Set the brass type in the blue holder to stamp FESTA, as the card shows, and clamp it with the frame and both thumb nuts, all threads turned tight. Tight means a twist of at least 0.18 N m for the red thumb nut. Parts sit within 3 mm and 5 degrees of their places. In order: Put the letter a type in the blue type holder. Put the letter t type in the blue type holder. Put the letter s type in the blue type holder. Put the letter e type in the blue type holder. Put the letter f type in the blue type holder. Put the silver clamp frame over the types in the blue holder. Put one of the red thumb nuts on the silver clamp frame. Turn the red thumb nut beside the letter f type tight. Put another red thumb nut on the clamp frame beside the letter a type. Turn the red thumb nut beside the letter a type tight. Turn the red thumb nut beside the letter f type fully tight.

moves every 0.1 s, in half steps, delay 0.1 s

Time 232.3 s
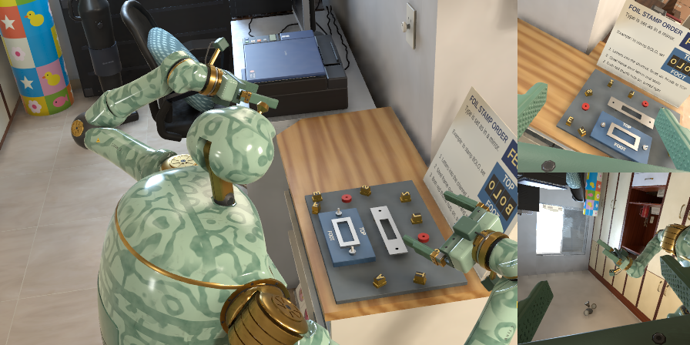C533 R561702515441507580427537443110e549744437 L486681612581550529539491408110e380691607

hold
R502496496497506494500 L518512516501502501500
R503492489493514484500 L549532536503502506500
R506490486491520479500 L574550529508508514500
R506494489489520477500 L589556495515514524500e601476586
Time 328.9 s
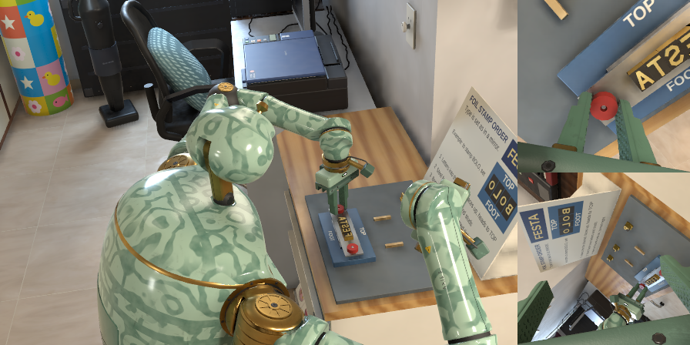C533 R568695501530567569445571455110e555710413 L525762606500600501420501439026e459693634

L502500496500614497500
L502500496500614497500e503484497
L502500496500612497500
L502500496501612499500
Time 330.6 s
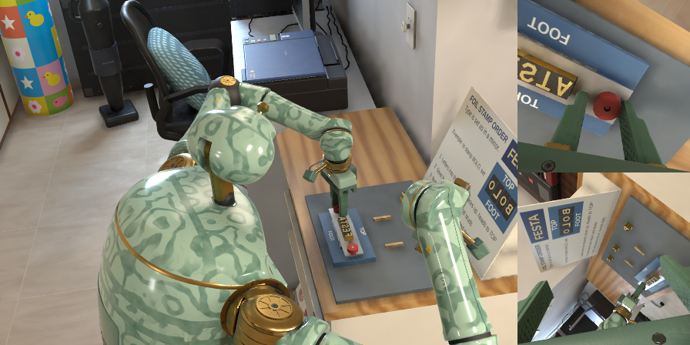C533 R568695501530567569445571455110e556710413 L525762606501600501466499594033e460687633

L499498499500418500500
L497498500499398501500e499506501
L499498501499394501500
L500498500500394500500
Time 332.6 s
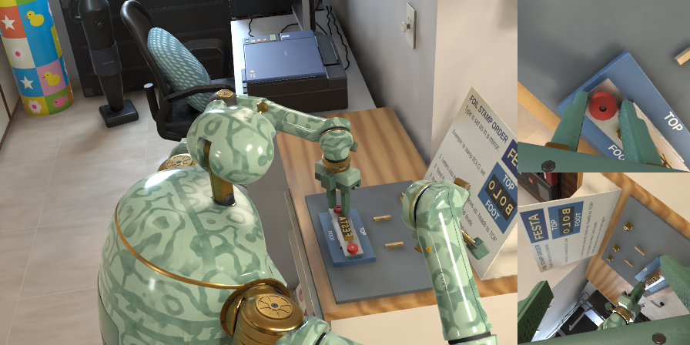C533 R568695501530567569445571455110e555710413 L525762606500600501576500435033e458698634

L499498499500394500500
L500500500500396500500
L499500501500396500500
L499498501500394500500
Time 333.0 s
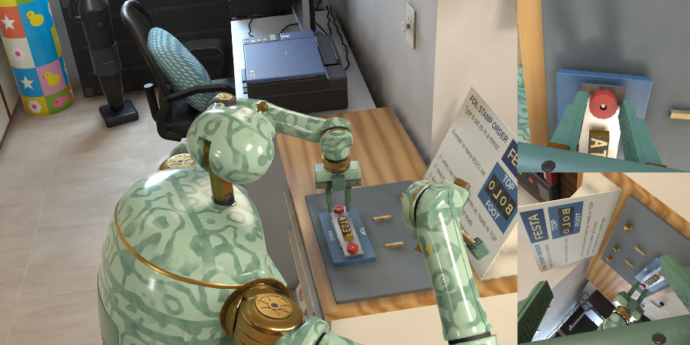C533 R568695501530567569445571455110e555710413 L525762606500600501600499507033e458701634

L499498499500394500500
L500500500500396500500e500508500
L499500499500404500500
L497498500500438500500
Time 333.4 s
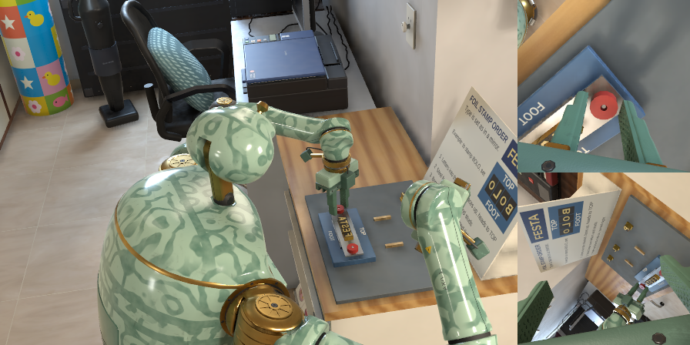C533 R568695501530567569445571455110e555710413 L525762606501600501565499576033e458703634

hold
L500498500
L500500500500500500467
hold
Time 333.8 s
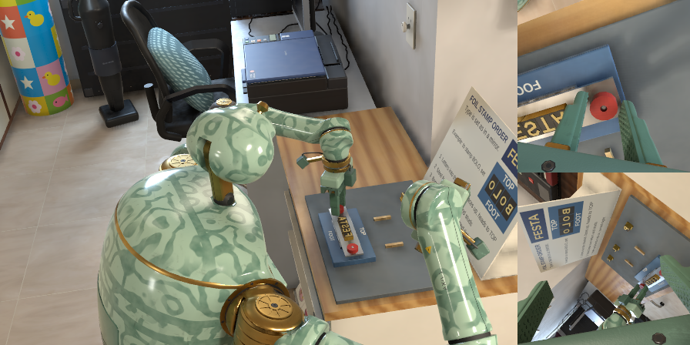C533 R568695501530567569445571455110e555710413 L525762606501600501542499591033e457704634

hold
hold
L500500500500508500500
L500500500500546500500
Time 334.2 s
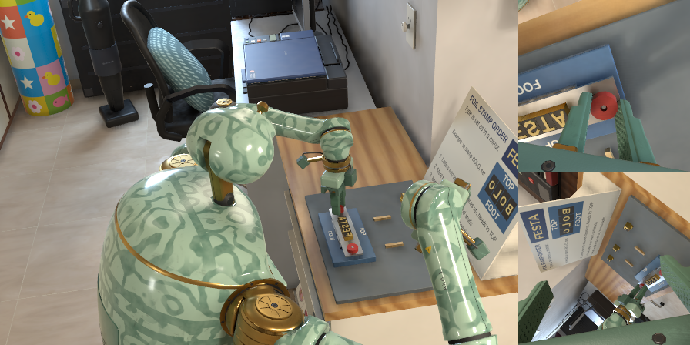C533 R568695501530566569445571455110e555710413 L525762606501600501543499590025e457704634

L500500500500584500500
L500500500500604500500
L500500500500608500500
L500500500500606500500e499482501
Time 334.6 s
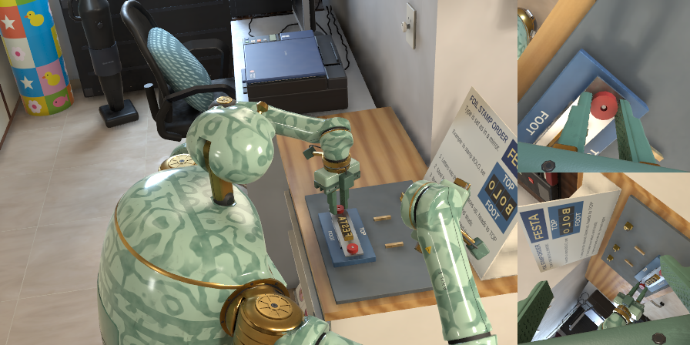C533 R568695501530566569445571455110e555710413 L525762606500600501587499549025e458703634

L500500500501606499500
L500500500501608499500
L501500499500608500500
L501500499500608500500
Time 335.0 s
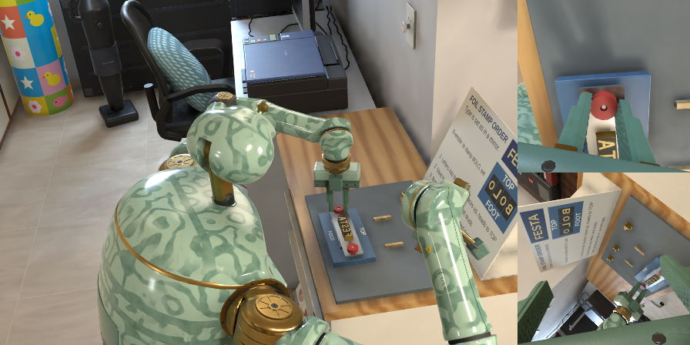C533 R568695501530567569445571455110e555710413 L525762606500600501596500471025e458699634

L501500499500608497500
L501500499500608497500e501484499
L501500499499608499500
L501500499500608500500
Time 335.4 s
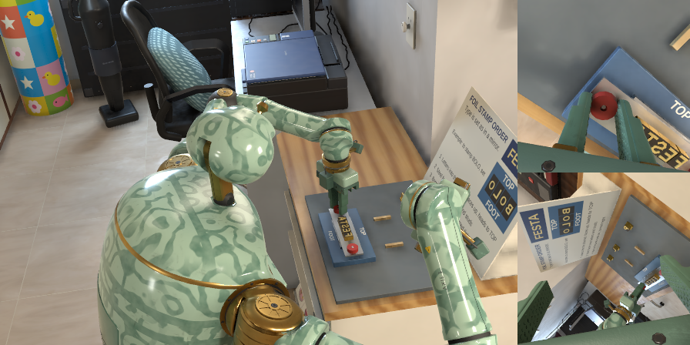C533 R568695501530566569445571455110e555710413 L525762606500600501546501411025e458697634

L501500499501608499500
L503500497500608497500
L503500497499608499500
L503500497499608499500e501484499
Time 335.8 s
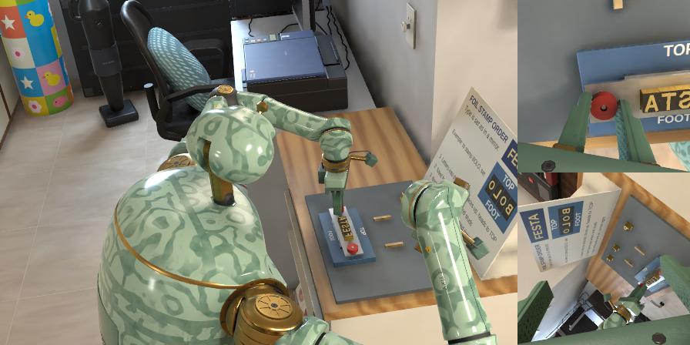C533 R568695501530567569445571455110e555710413 L525762606500600501468501405025e458695634

L502500496500608497500
L502500496500608497500
L502500496500608497500
L502500496500608497500
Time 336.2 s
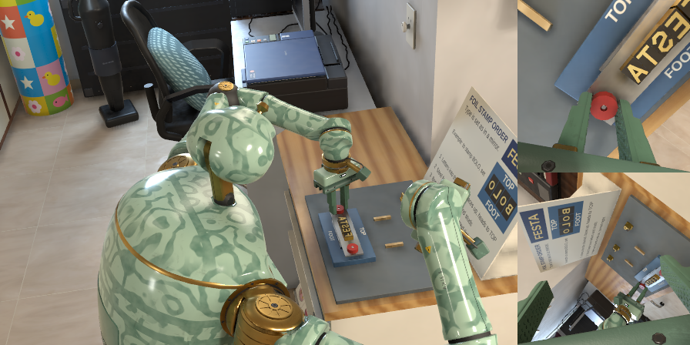C533 R568695501530567569445571455110e556710413 L525762606500600501410501457025e459692634

L502500496500608497500
L502500496501608499500
L502500496501608499500e503484497
L502500496499608499500
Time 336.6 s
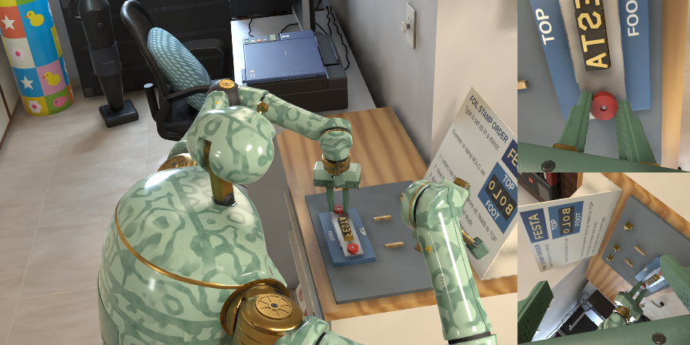C533 R568695501530567569445571455110e556710413 L525762606500600502406500535025e459690633

L503500494499608499500
L503500494499608499500
L503500494499600499500
L502500496499564499500
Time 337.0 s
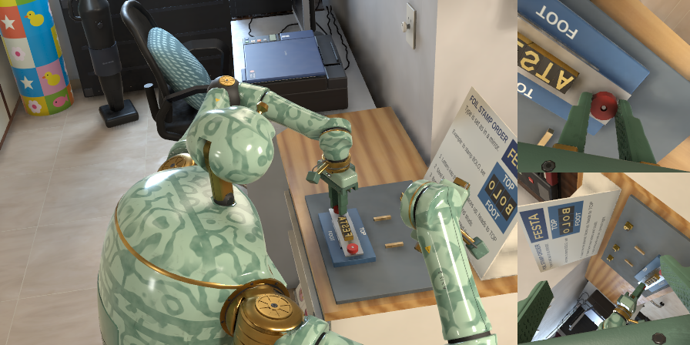C533 R568695501530567569445571455110e556710413 L525762606500600501459499591025e460687633

hold
hold
hold
L503500494499500499510
L503500494499500499508
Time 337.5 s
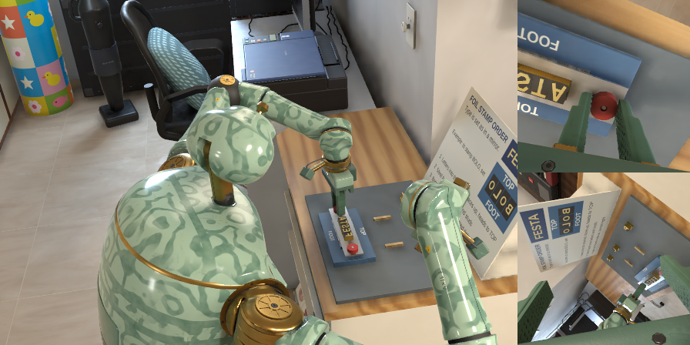C533 R568695501530567569445571455110e556710413 L525762606500600501477499597025e460687633

hold
hold
L499498501500476500500
L499498501500434500500
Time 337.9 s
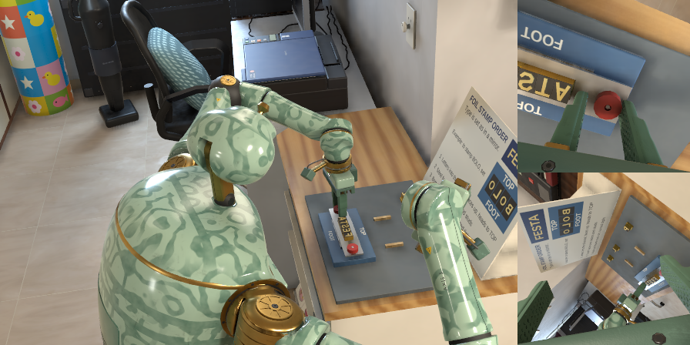C533 R568695501530567569445571455110e556710413 L526762606501600501477499597033e460687633

L499498499500404500500
L499498499499394501500e499506501
L499500501499392501500
L499500501500392500500
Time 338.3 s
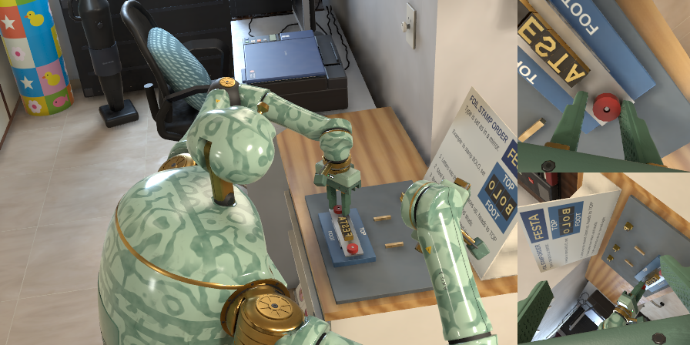C533 R568695501530567569445571455110e555710413 L525762606500600501425500566033e460688633

L497500500500394500500
L499498499500394500500
L500498500500394500500
L500500500500394500500e499506501
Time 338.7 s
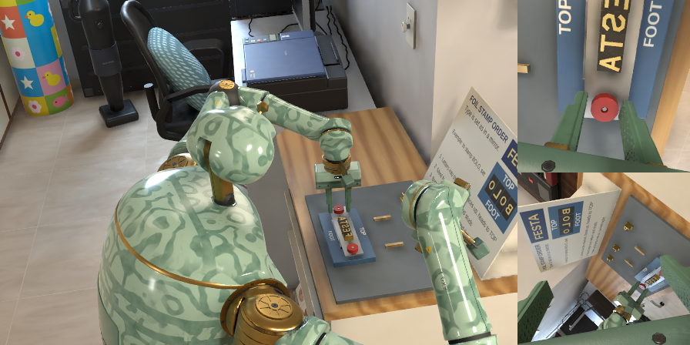C533 R568695501530567569445571455110e555710413 L525762606500600501400501493033e459691633

L499500499500394500500
L499500499500392500500
L497498500499392499500
L499498501499394499500
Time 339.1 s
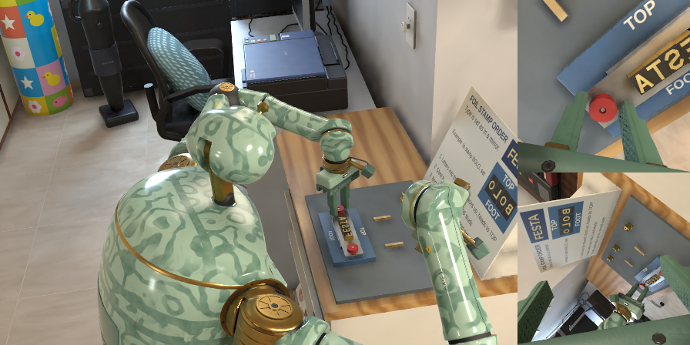C533 R568695501530567569445571455110e555710413 L525762606500600501436501423033e459693634

L499498501499394501500
L500500500499394501500
L499500499500394500500e500506500
L499500499500394500500
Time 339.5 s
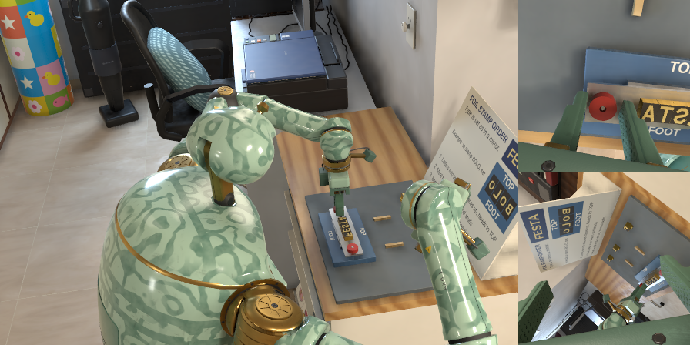C533 R568695501530567569445571455110e555710413 L525762606500600501509500400033e458696634

L500498500500394500500
L499500501500392500500
L499498501500392500500
L499498499499394501500
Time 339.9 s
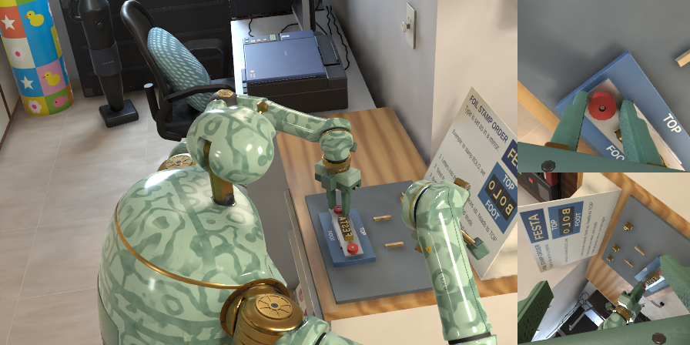C533 R568695501530567569445571455110e555710413 L525762606501600501578500437033e458698634

L499500499500394500500
L500500500500394500500e500508500
L499498501500394500500
L499498501500394500500
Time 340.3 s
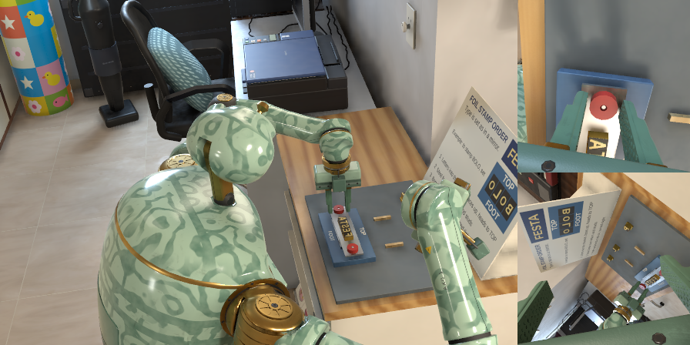C533 R568695501530567569445571455110e555710413 L525762606501600501599499511033e458701634

L497500500499394501500
L499500499500392500500
L499500499500392500500
L499498499500394500500
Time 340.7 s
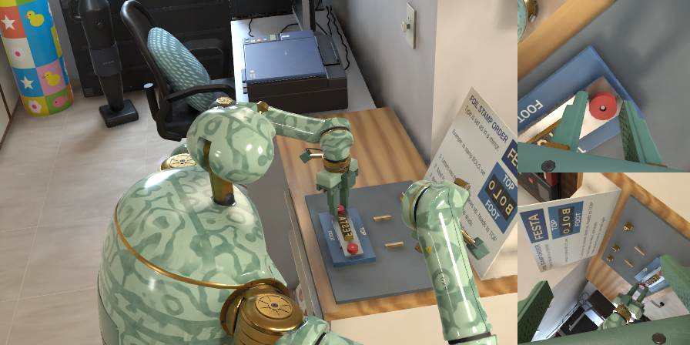C533 R568695501530567569445571455110e555710413 L525762606501600501561499579033e457704634

L499498501500418500500e500504500
L500500500500460500500
hold
hold
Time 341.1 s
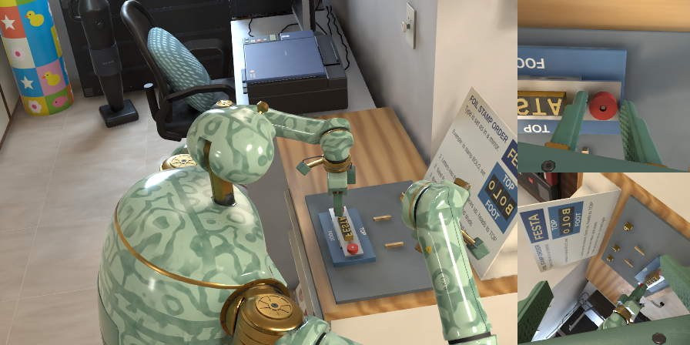C533 R568695501530567569445571455110e555710413 L525762606500600501508499600033e457705634

L500498500500502500467
hold
hold
hold
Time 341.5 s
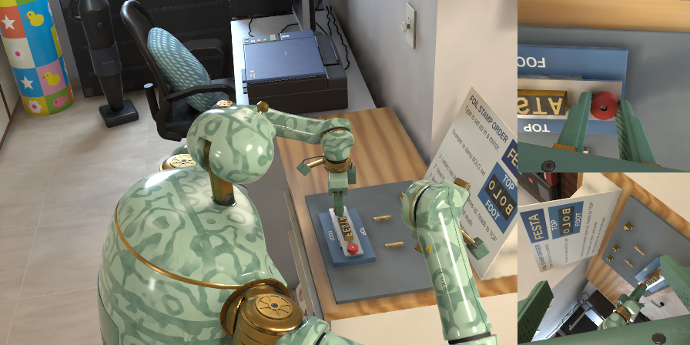C533 R568695501530567569445571455110e555710413 L525762606500600501508499600026e458705634

L497498500500524500500
L499498499500568500500
L499498499500600500500
L499498499500612500500
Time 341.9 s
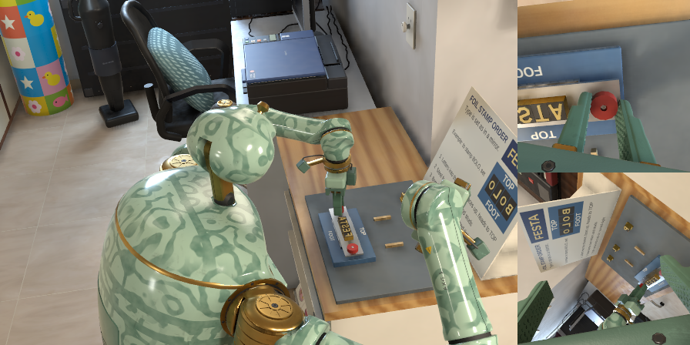C533 R568695501530567569445571455110e555710413 L525762606500600501531499595026e458705634

L500498500500612500500
L500498500500612500500e499482501
L500498500500612500500
L500498500500612500500
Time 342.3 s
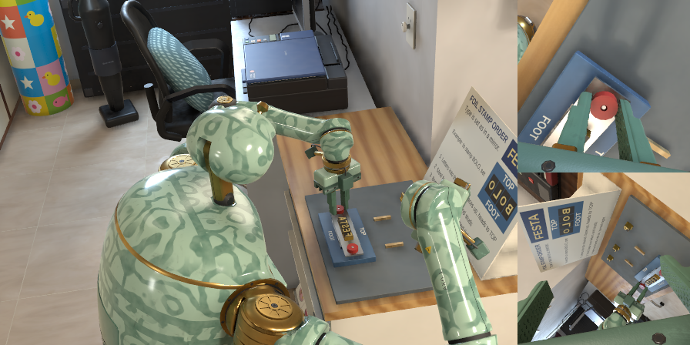C533 R568695501530566569445571455110e555710413 L525762606500600501591499541026e458702634

L500498500500612500500
L500498500500612500500
L500498500500612500500e500482500
L501498499501612499500
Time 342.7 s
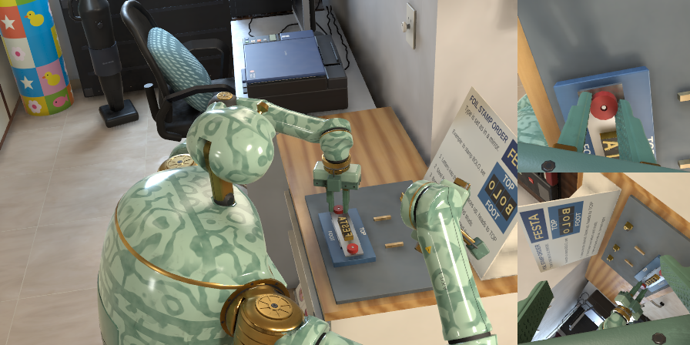C533 R568695501530567569445571455110e555710413 L525762606500600501592500460026e458699634

L501498499501612499500
L501498499500612497500
L501498499500612500500
L501498499500612500500
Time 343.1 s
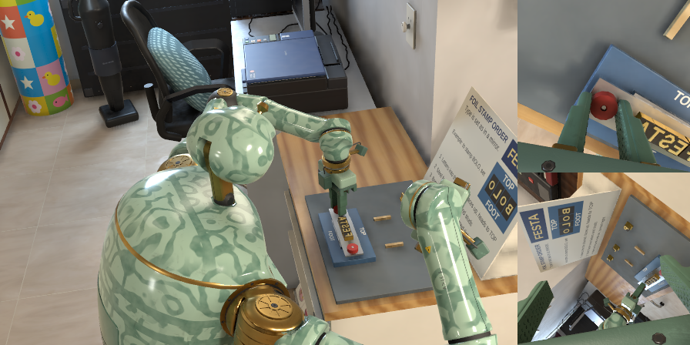C533 R568695501530567569445571455110e556710413 L525762606500600501532501405026e458696634

L503498497500612497500e501484499
L503498497500614497500
L503498497500614497500
L503498497501612499500
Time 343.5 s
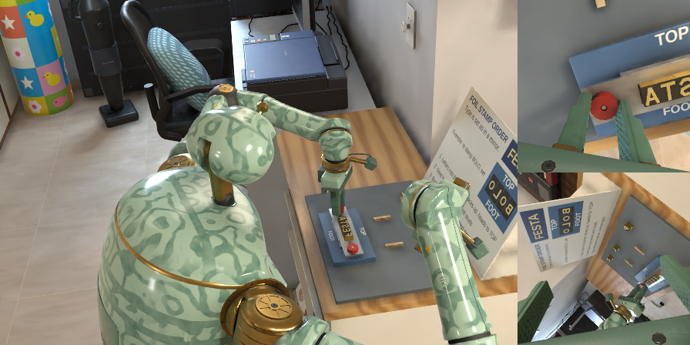C533 R568695501530567569445571455110e556710413 L525762606500600501451501413026e459693634

L502498496501612499500
L502498496500612497500e503486497
L502498496500612497500
L502498496500614497500
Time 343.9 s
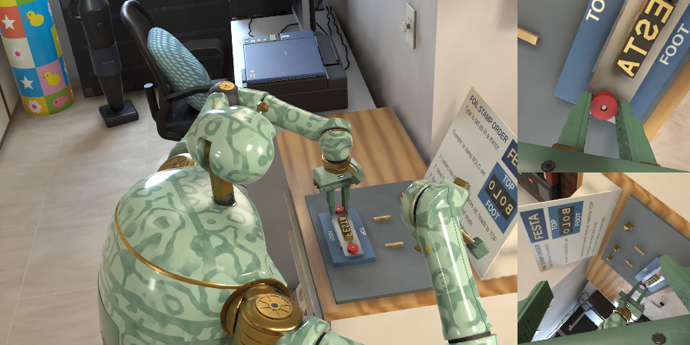C533 R568695501530567569445571455110e556710413 L525762606500600501403500478026e459691634

L503498494501614499500
L503498494501612499500
L503498494499612499500
L502498496499612499500e504484496
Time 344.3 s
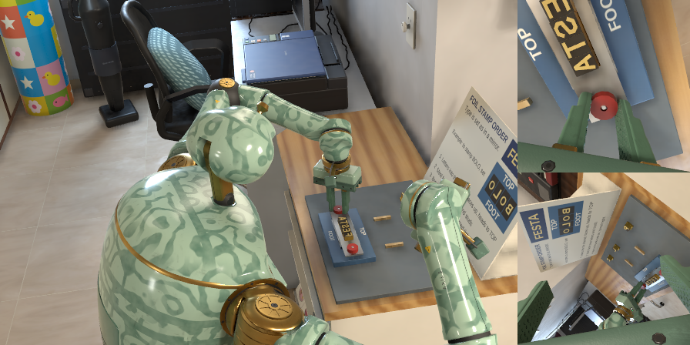C533 R568695501530567569445571455110e556710413 L525762606500600502418499557026e460689633

L502498496499588499500
L502498496499544499500
hold
hold
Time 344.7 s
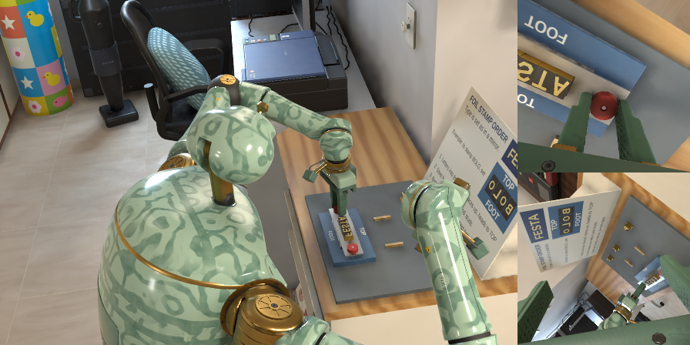C533 R568695501530567569445571455110e555710413 L525762606500600501465499594026e460686632

L502498496499500499510
L502498496499500499507
L500500497500492500500
L499500499500454500500
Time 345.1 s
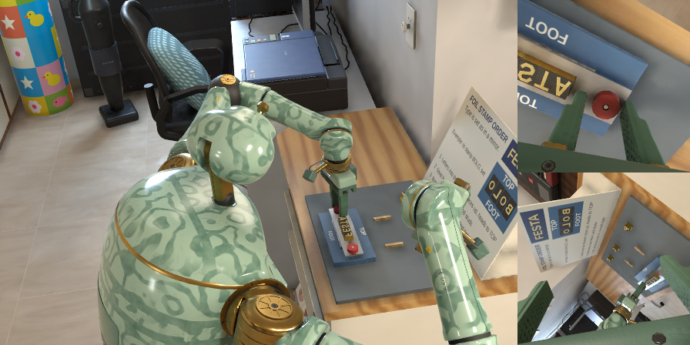C533 R568695501530567569445571455110e555710413 L525762606500600501466499594036e460686632

L499500499500412500500
L499500499499392501500
L497498500497390500500
L499498501499390499500
